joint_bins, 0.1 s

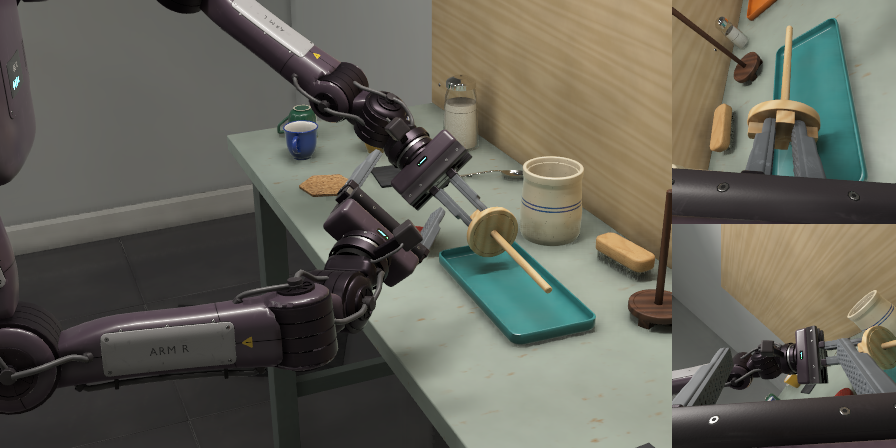R joints 8 11 -4 85 -51 22 55, 578 -43 189, 54 81 24, 68 -25 -69, 97. L joints 80 30 -123 62 9 19 41, 707 81 82, 51 -70 -49, -75 -9 -65, 15. Torso joints 706. Camera 345 -1174 695, 12 90 -43, 99 -15 -4

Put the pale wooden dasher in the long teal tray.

128 128 128 128 128 128 128 224 130 126 126 128 124 126 127 0 128
